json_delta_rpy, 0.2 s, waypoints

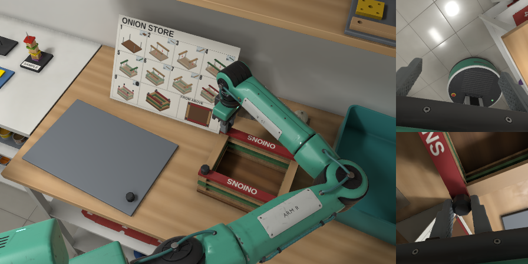R 472 -560 132, 0 0 -100, -48 88 0, 25. L 646 251 211, 0 0 -100, 0 -100 0, 110. Base. Camera -114 -180 1060, 52 -25 -81, -40 -91 2

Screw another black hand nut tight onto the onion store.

{"right": {"position": {"x": -0.1, "y": 0.1, "z": -1.1}, "rotation": {"roll": 0.1, "pitch": 0.5, "yaw": 4.5}, "grip": 0.36}, "left": {"position": {"x": 0.1, "y": 0.0, "z": 0.0}, "rotation": {"roll": 0.0, "pitch": -0.1, "yaw": 0.0}}}
